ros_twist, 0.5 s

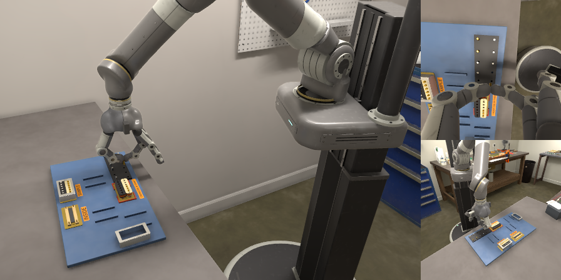R 625 5 938, 2 1 -100, -95 -30 -2, 0, tips 0 -12 158, 30 103 173, 0 9 161, -30 101 174. Base. Camera 514 966 1566, -13 -85 -51, -99 12 4

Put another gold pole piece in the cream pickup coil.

twist: {linear: {x: -0.019, y: 0.151, z: -0.002}, angular: {x: 0.01, y: -0.03, z: -0.02}}
gripper: {position: 0.000}
thumb: {thumb_x: 0.000, thumb_y: 0.000, thumb_z: 0.000}
index: {index_x: 0.000, index_y: -0.008, index_z: 0.004}
middle: {middle_x: 0.000, middle_y: 0.000, middle_z: 0.000}
ring: {ring_x: 0.000, ring_y: -0.009, ring_z: 0.006}
cmd_vel: {linear: {x: 0.000, y: 0.000}, angular: {z: 0.000}}
